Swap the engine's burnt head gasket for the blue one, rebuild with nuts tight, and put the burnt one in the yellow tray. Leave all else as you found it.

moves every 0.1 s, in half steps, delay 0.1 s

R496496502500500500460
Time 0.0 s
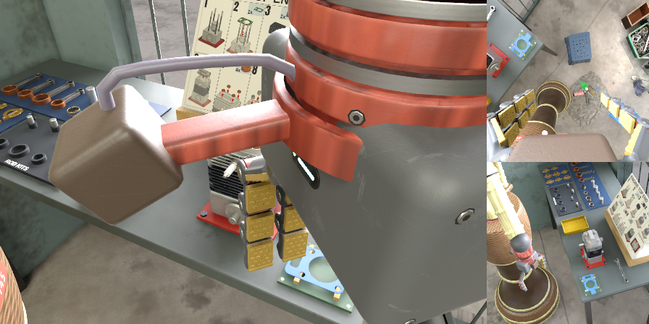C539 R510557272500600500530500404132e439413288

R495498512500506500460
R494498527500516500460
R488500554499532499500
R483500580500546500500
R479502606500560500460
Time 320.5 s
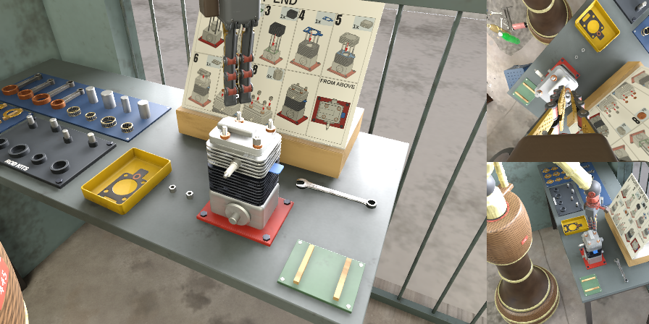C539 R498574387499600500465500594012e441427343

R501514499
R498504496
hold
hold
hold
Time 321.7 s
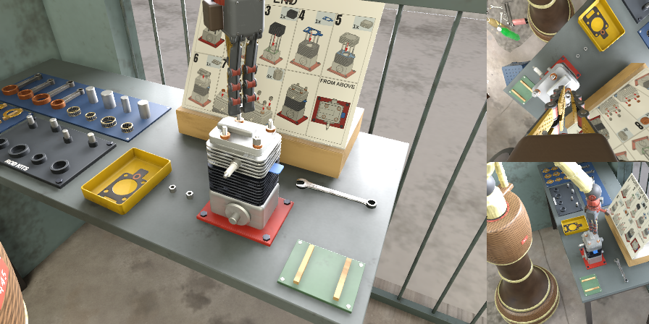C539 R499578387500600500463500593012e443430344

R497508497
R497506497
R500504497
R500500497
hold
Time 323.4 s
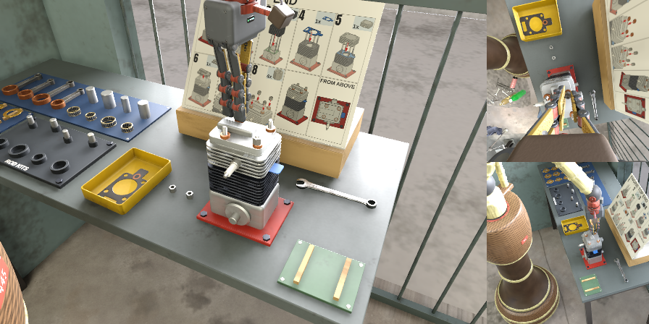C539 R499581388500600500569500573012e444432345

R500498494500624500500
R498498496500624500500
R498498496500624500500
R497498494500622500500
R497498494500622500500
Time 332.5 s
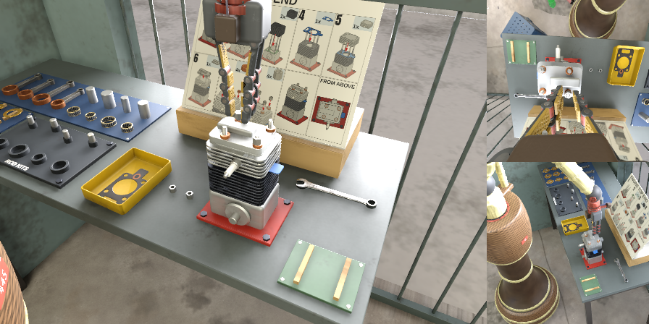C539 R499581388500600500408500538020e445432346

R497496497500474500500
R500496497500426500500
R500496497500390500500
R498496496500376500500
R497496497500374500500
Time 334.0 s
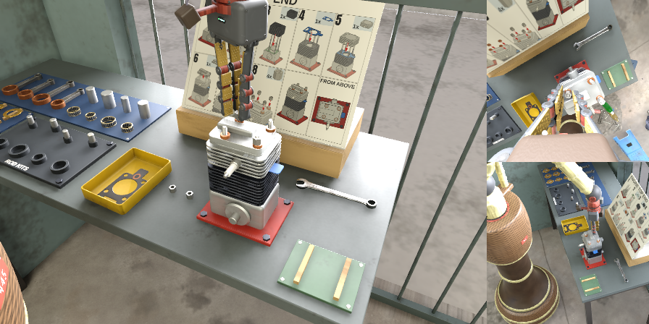C539 R499581388500600500568500426020e444432345

R498496496500372500500
R497496497500374500500
R497496497500374500500
R499496499501374499500
R500496497501374499500
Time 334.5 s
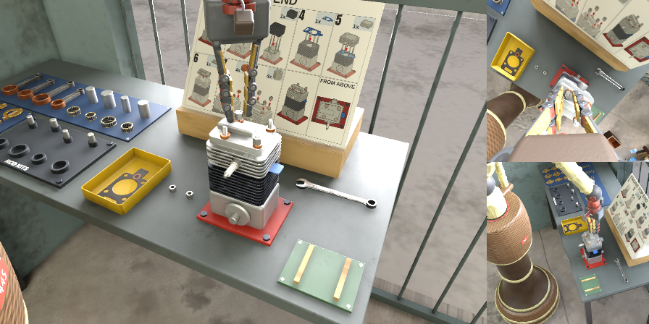C539 R499581388500600500593500537020e444432345

R498496496500374500500
R498496496500374500500
R499498499500374500500
R499498499500374500500
R497496497500400500500
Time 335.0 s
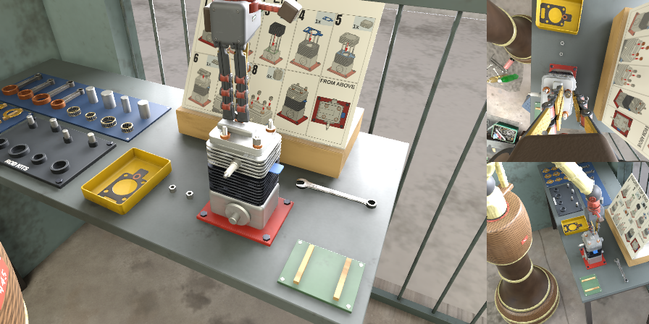C539 R499581388500600500521500598020e444432345

R499494499501446499500
R498496496
R498498496500498500500
hold
R499496499
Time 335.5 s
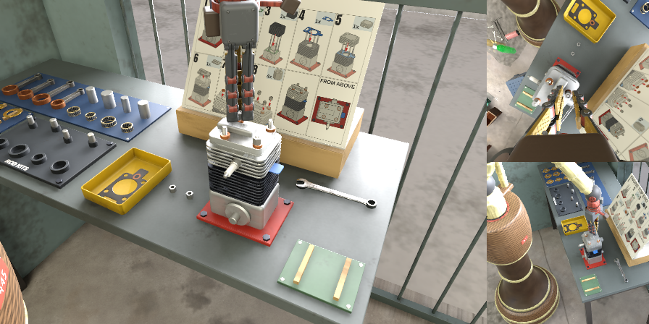C539 R499581388500600500486500599020e444432345

R499496499500500500488
hold
hold
hold
hold
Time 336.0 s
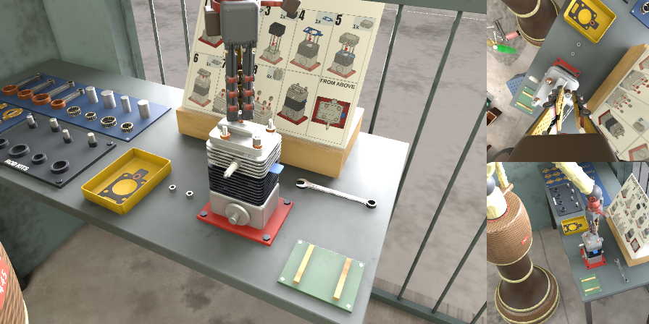C539 R499581388500600500486500599015e444432345

hold
hold
hold
R498496496500508500500
R498496496500550500500
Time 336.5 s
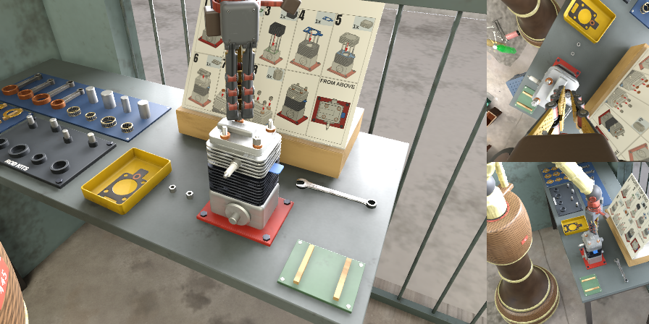C539 R499581388500600500487500599011e444432345

R498496496500594500500
R498496496500620500500
R497496497500624500500
R497496497500626500500
R497496497500626500500
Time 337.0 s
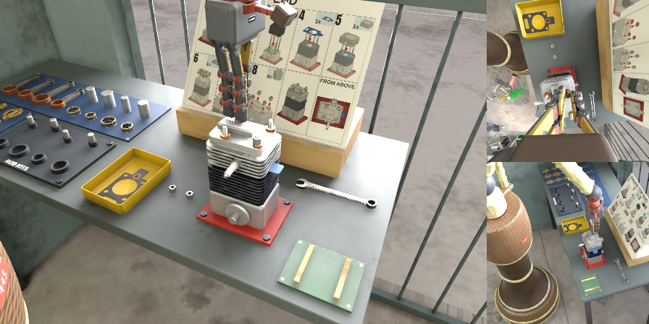C539 R499581388500600500566500575011e444432345

R497496497500628500500
R497496497500626500500
R497496497500626500500
R497496497500626500500
R497496497500628500500
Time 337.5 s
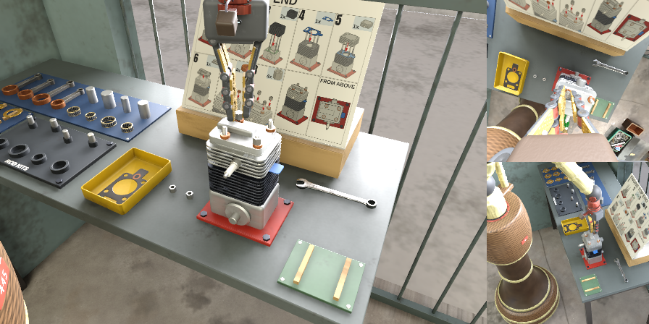C539 R499581388500600500597500477011e444432345

R497496497500626500500
R497496497500626500500
R497496497500626500500
R499496499500628500500
R499496499501626499500
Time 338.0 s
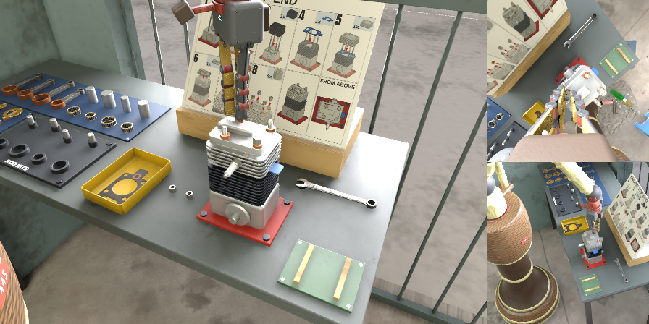C539 R499581388500600500524500403011e444432345

R499496499501626499500
R499496499501626499500
R499496499501626501500
R499496499501626501500
R499496499501628499500
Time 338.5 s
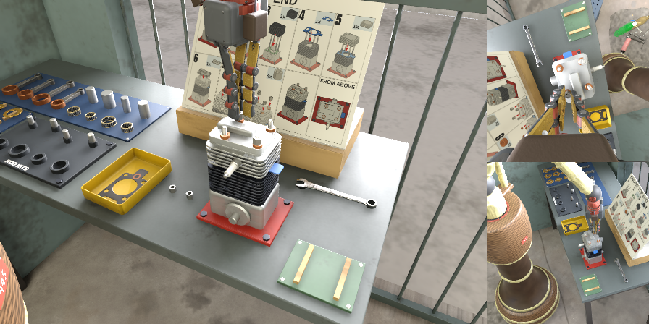C539 R499581388500600500425499434011e445432346

R499496499501628499500
R499496499500626500500
R500496497500618500510
R500496497500578500509
hold
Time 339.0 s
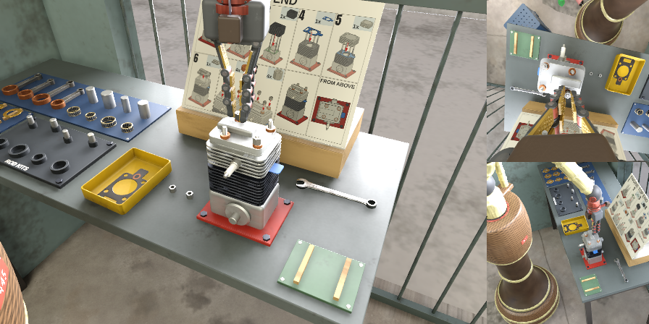C539 R499581388500600500405500532011e445432346

R500496497501506499500
hold
R497498497500500500500
R497496497500492500500
R497496497500450500500
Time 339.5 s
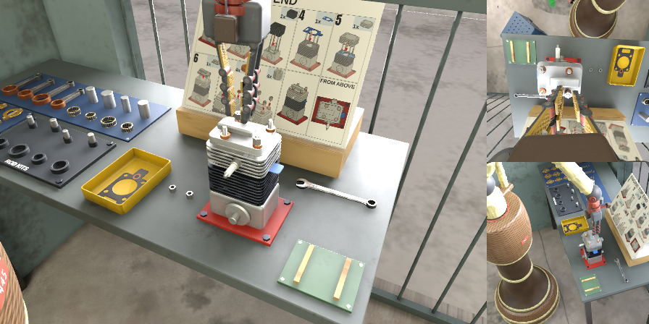C539 R499581388500600500408500538020e445432345

R497496497500406500500
R498496496500380500500
R498496496500374500500
R498496496500374500500
R497496497500374500500
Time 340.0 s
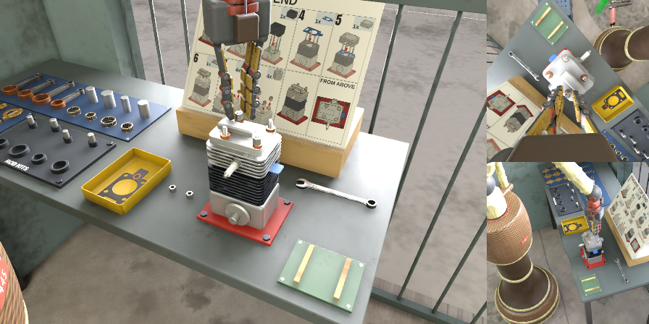C539 R499581388500600500410500455020e444432345

R499496499500374500500
R499496499500372500500
R500498497500374500500
R498496496500374500500
R498496496500374500500
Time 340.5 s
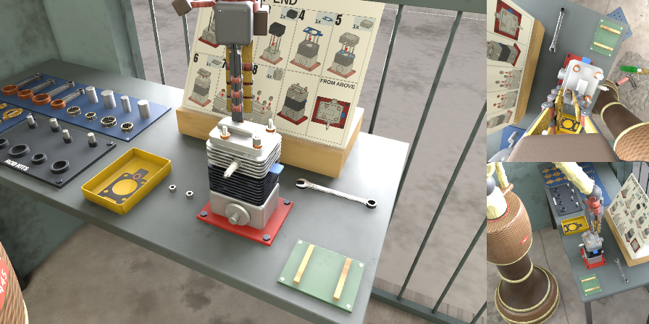C539 R499581388500600500498500400020e444432345

R497496497500374500500
R499496499500374500500
R499496499500374500500
R500496497500374500500
R498498496500374500500
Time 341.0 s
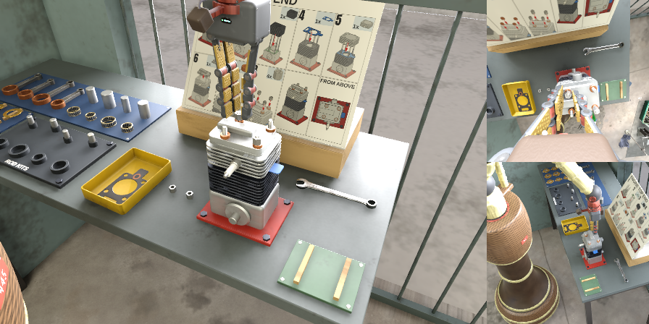C539 R499581388500600500588500452020e444432345

R498496496500372500500
R497496497500372500500
R499496499500374500500
R499496499501374499500
R500496497501374499500
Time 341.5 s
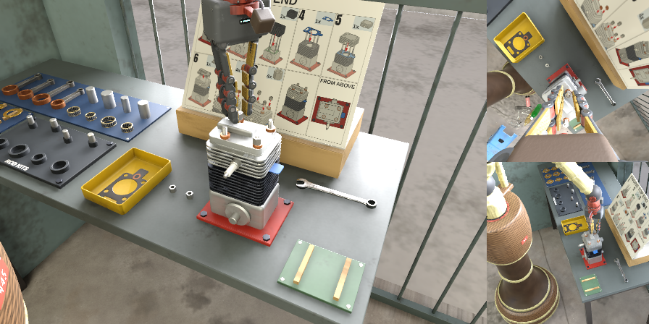C539 R499581388500600499583500556020e444432346

R498496496500374500500
R498496496500374500500
R499496499500382500500
R499496499500422500500
R497496497500466500500
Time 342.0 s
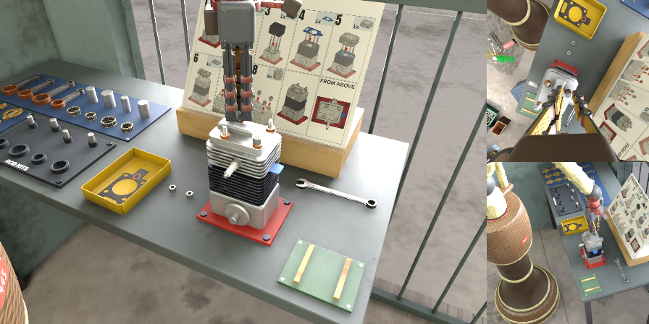C539 R499581388500600500489500599020e444432345

hold
hold
hold
R500498497500502500488
hold
hold
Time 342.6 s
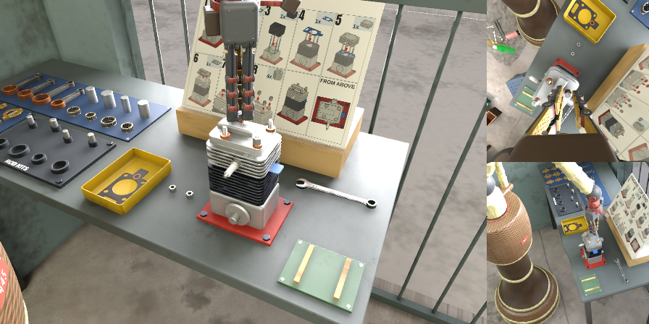C539 R499581388500600500487500599020e444432345

R497496497
hold
hold
hold
hold
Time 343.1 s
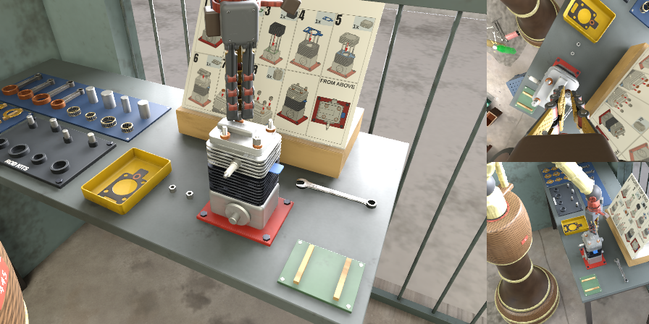C539 R499581388500600500487500599012e444432345

hold
hold
R498496496500526500500
R498496496500572500500
R498496496500610500500
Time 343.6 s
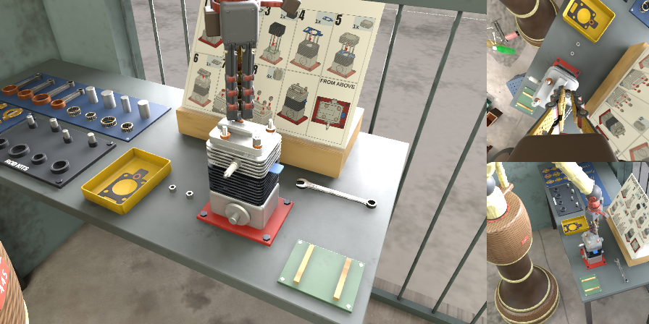C539 R499581388500600500492500600011e444432345

R497496497500624500500
R497496497500626500500
R497496497500626500500
R497496497500626500500
R497496497501626501500
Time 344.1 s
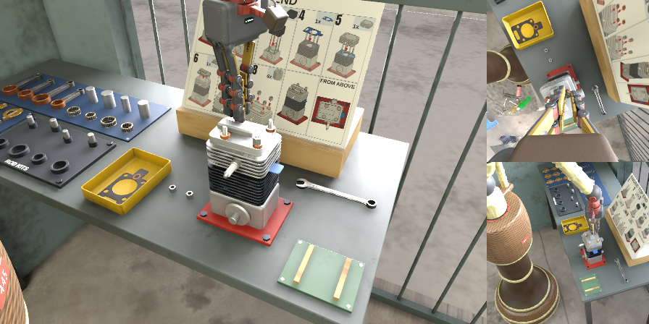C539 R499581388500600500581500559011e444432345

R497496497500626500500
R497496497500626500500
R497496497500626500500
R497496497501626501500
R497496497501626501500
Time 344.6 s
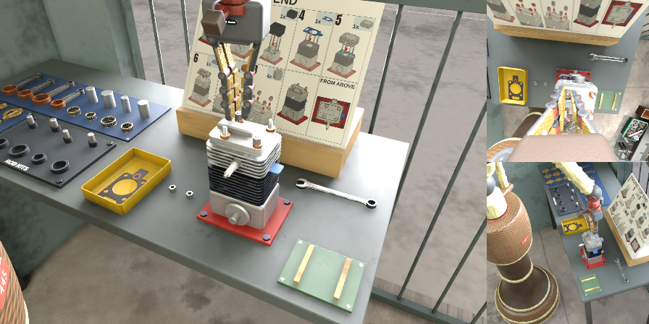C539 R499581388500600499590500456011e444432346

R497496497500628500500
R497496497500628500500
R499496499501626499500
R499496499501626499500
R499496499500626500500
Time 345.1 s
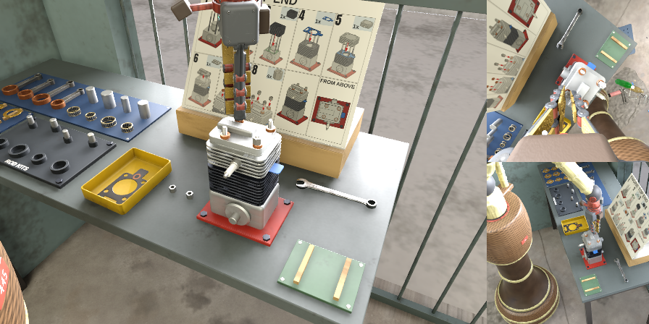C539 R499581388500600500502500400011e444432346

R499496499501626501500
R499496499501626499500
R499496499501626499500
R499496499501626499500
R499496499500628500500
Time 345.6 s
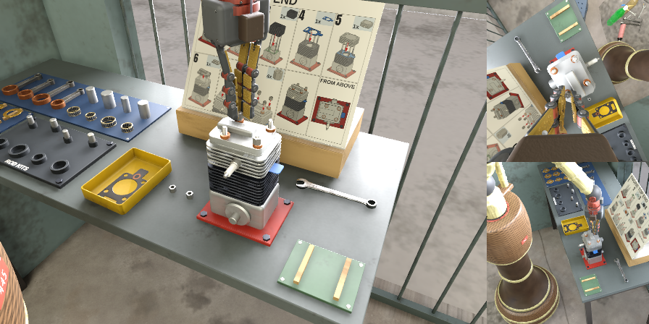C539 R499581388500600500413500452011e445432346

R500496497500628500500
R500496497500600500509
R500496497501554499500
hold
hold
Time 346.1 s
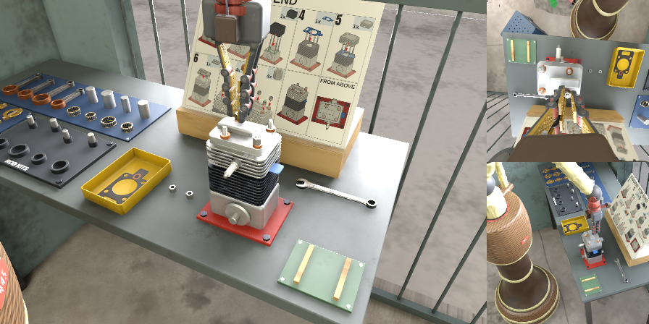C539 R499581388500600500407500538012e445432346

R497496497
hold
R497496497500474500500
R497496497500428500500
R498496496500390500500
